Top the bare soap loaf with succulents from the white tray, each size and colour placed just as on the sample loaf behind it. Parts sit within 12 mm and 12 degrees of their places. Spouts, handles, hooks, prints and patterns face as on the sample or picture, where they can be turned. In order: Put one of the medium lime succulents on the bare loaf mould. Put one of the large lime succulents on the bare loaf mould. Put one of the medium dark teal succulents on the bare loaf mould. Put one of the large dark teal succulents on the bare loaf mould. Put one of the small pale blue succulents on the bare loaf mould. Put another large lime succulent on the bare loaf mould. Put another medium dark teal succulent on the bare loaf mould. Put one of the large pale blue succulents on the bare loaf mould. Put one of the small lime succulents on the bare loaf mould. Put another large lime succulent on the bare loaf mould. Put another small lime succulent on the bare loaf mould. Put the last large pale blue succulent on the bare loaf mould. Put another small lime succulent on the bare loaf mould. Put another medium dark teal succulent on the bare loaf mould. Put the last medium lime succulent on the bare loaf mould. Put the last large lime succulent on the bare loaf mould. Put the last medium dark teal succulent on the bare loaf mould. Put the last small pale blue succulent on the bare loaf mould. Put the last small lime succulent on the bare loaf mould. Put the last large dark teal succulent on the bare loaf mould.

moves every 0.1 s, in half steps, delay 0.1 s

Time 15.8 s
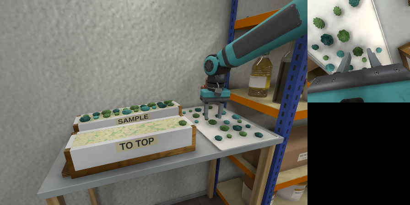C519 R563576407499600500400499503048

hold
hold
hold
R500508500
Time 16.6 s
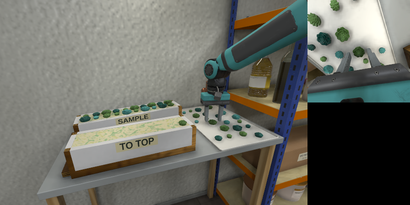C519 R564580408500600500400500504048

R502510498500500500497
R500504498
R500500498500500500497
hold
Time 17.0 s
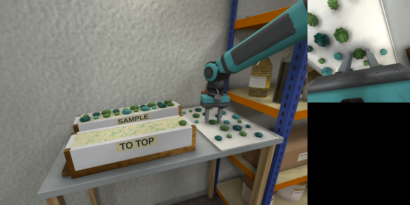C519 R564582408500600500400500504039

R502498498500500500497
hold
R502498500500500500497
R500492500
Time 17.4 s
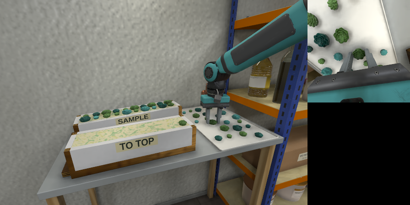C519 R564582408500600500400500504034

R500480500500500500497
R498460496
R494440492
R479428483500504500500
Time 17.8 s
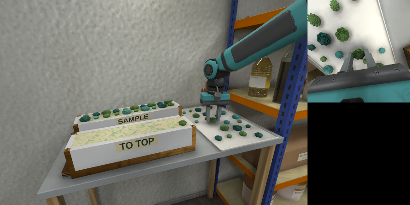C519 R564579408500600500400500504034

R459428469500508500500
R436436453500512500500
R418438441500514500500
R407438433500514500500
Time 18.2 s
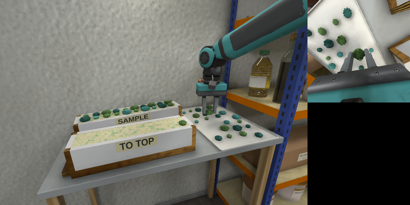C519 R555566402500600500400500509034

R402438430500516500500
R401442430500516502500
R403448430500516502500
R406466431498516502500
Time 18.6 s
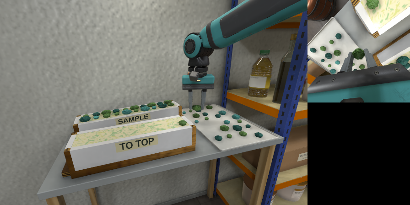C519 R540557391501600501402501518034

R411490434498516500500
R423504444498512500500
R444508459498508501500
R468504476501506502500
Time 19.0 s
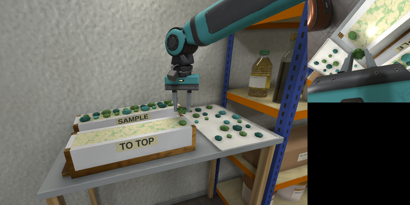C519 R522554378501600500404501527034

R487502489
hold
R501498498
hold
